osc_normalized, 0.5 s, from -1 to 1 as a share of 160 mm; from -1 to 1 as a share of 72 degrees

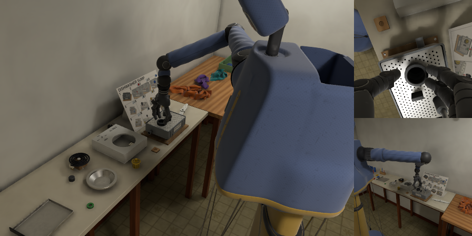R 471 -665 126, 1 -2 -100, 73 -68 2, 51, tips 0 -37 177, 15 37 178, -15 36 178. Base. Camera 266 954 1108, 6 -86 -51, -99 -11 8

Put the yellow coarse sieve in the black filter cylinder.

[0.160, 0.682, 0.009, -0.223, -0.186, 0.406, 0.63, 0.000, 0.051, -0.006, 0.000, -0.041, -0.003, 0.000, -0.044, -0.003, 0.000, 0.001, 0.001]
